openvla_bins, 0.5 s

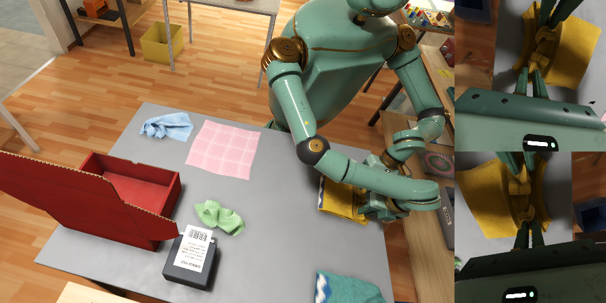R 454 200 830, -23 42 88, 94 34 8, 8. L 487 126 887, -31 73 61, -94 -34 -7, 12. Base. Camera 784, 6 -62 -79

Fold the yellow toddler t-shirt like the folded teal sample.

134 129 127 124 142 118 50 134 129 127 124 142 117 59 128 128 128
